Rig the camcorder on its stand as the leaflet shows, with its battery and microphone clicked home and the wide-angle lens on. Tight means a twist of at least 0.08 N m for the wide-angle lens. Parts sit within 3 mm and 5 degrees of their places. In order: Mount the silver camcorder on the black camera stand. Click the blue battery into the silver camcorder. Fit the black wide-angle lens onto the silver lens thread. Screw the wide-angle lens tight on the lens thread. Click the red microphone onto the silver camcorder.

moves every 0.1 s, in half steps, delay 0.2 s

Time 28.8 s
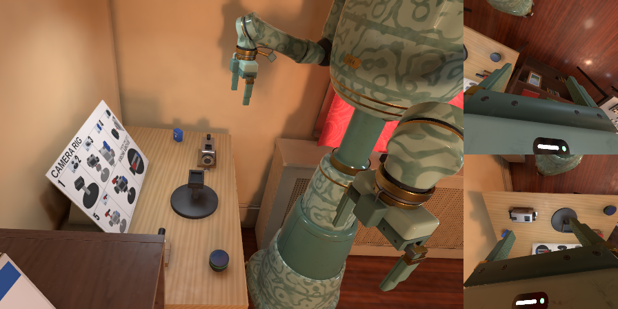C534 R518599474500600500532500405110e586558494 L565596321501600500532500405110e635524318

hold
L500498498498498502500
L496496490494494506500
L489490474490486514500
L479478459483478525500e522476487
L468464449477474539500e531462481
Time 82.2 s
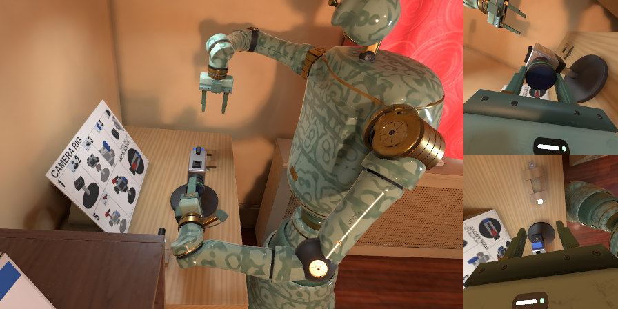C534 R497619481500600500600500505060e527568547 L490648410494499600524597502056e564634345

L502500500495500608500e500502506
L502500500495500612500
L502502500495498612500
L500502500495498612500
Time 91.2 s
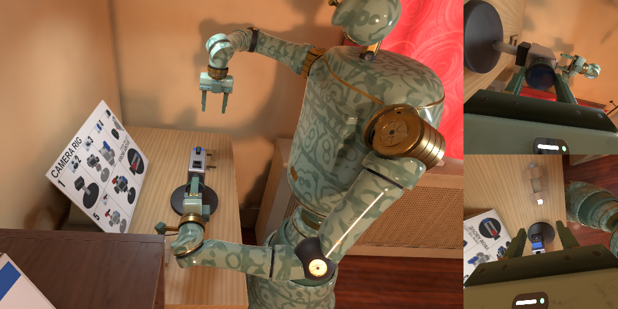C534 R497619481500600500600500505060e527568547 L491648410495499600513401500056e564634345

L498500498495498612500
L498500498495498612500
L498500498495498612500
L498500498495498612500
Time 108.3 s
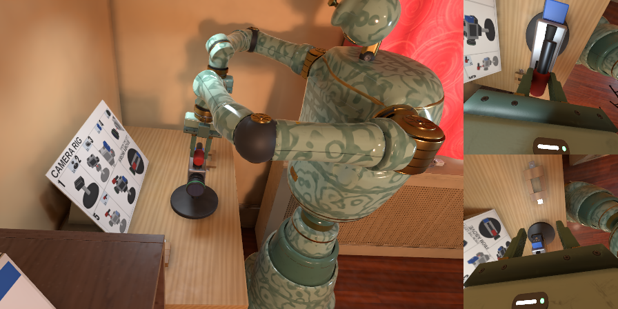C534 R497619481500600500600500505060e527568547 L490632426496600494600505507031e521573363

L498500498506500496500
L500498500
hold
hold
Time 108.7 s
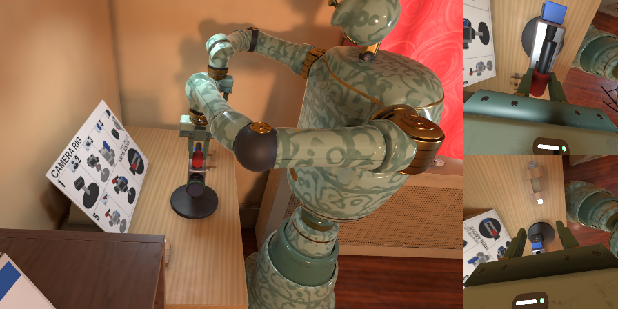C534 R497619481500600500600500505060e527568547 L489632426500600500600500507031e522575361

L500504500
L500508500
L502514500
L502520500
L500524500
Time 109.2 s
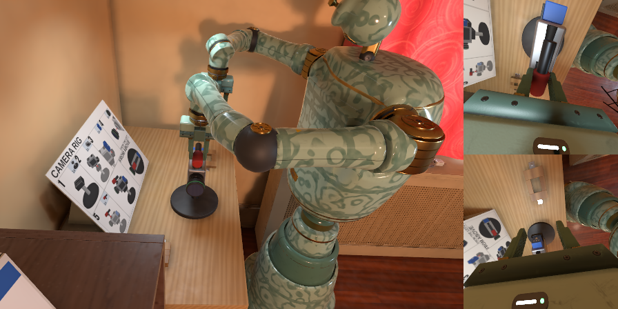C534 R497619481500600500600500505060e527568547 L489633426499600500600501507031e522575361

L500528500
L500528500
L500526500
L500516500
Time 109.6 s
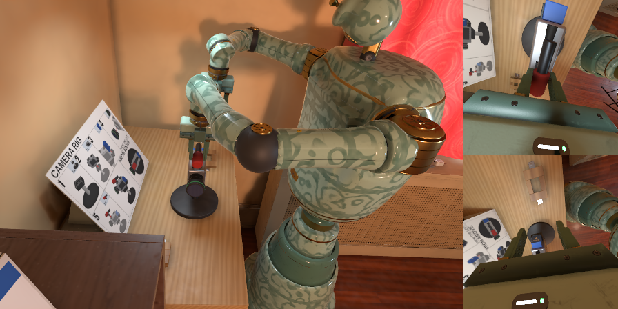C534 R498619481500600500600500505060e527568547 L490633426499600500600501507031e522576361

L500506502
L500498502
L500492502
hold
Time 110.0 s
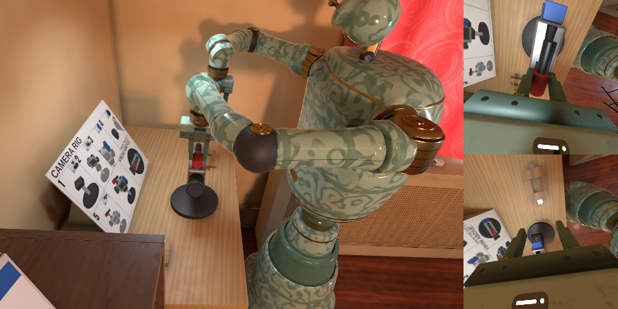C534 R497619481500600500600500505060e527568547 L489633426499600500600501507031e522575361

L500490502
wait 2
L500490502500500498524
hold
L502496500
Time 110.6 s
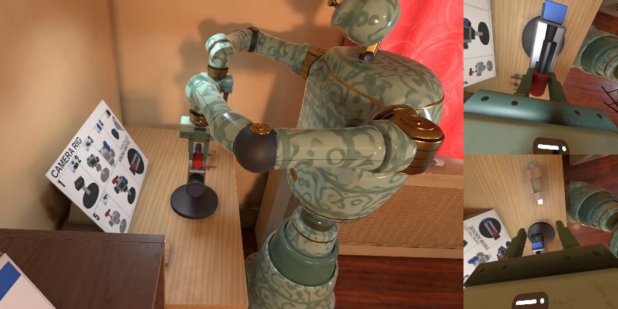C534 R497619481500600500600500505060e527568547 L489633426499600500600501507033e522575361

hold
L502488498500500500500
L502462500
L504440500500500500509
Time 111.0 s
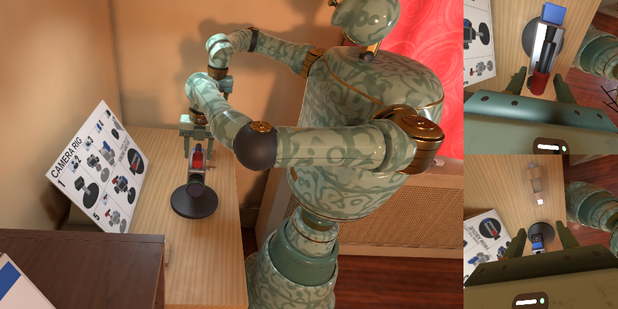C534 R497619481500600500600500505060e527568547 L489632426500600500600500507055e522574361

L508432500
L516430496500500500521
L522428495e504460488
L520444495e504470490
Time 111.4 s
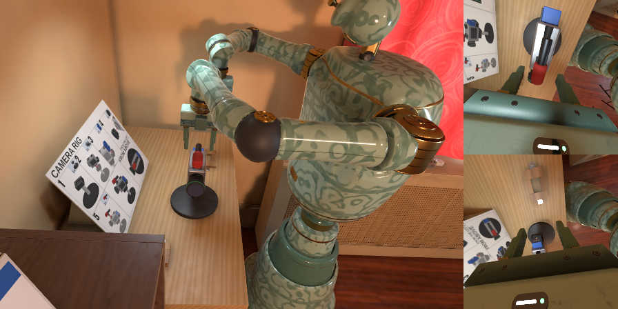C534 R497619481500600500600500505060e527568547 L490620426500600500600500507079e522566360

L512472498e502488496
hold
hold
hold
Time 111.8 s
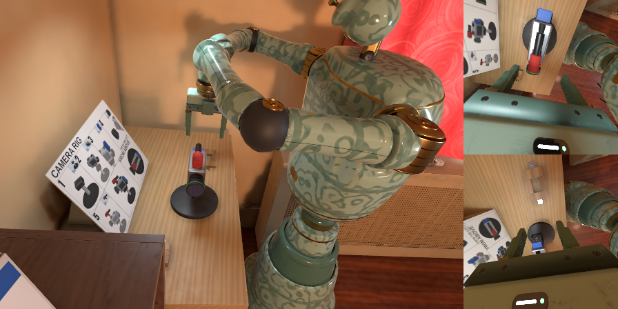C534 R497619481500600500600500505060e527568547 L494611425500600500600500507085e522562359

hold
hold
hold
hold
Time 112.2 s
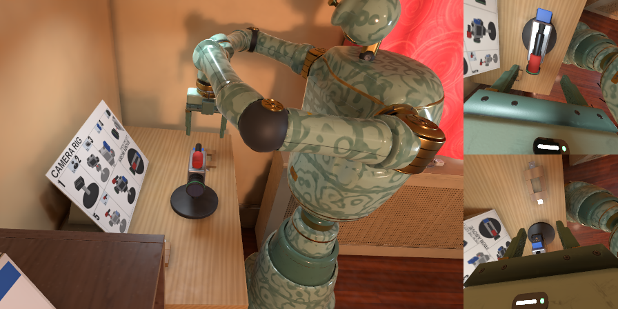C534 R497619481500600500600500505060e527568547 L494611425500600500600500507085e522562359

hold
hold
hold
hold
